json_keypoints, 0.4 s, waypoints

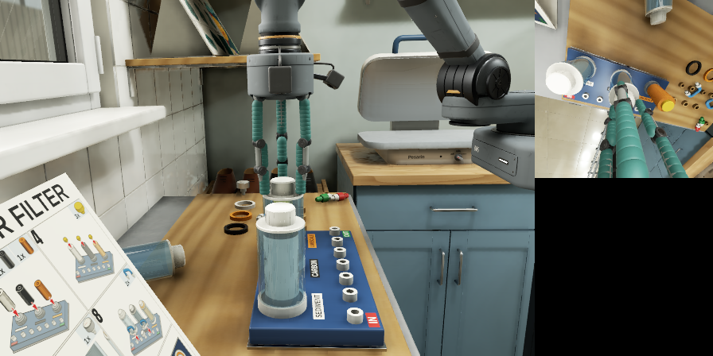R 571 271 1030, 0 0 -100, 89 -46 0, 49. Base. Camera 540 948 1207, 8 -97 -24, -100 -7 -3
{"arm": {"points": [570.7, 270.8, 1150.5, 540.3, 287.2, 1030.5, 601.2, 255.2, 1030.4]}, "base": [0.0, 0.0, 0.000]}

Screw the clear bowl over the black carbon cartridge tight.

{"arm": {"points": [570.3, 270.1, 1150.6, 548.5, 261.3, 1030.6, 591.6, 279.5, 1030.5]}, "base": [0.0, 0.0, 0.001]}
